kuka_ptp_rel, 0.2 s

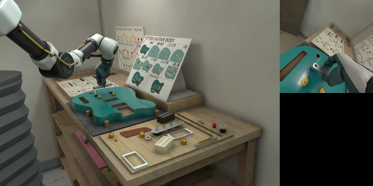R joints 42 -3 63 26 -81 -49, 616 -121 946, -1 0 -100, 62 78 0, 13, tips 15 34 124, 24 61 125, 6 61 125, -10 42 56, -22 42 51. Torso joints 457. Base. Camera -448 -788 1272, 88 38 -30, 38 -92 -7

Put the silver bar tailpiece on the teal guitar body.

PTP_REL {A1 0.20, A2 -0.37, A3 -0.62, A4 -0.52, A5 0.78, A6 0.53}
GRIP(0.0)
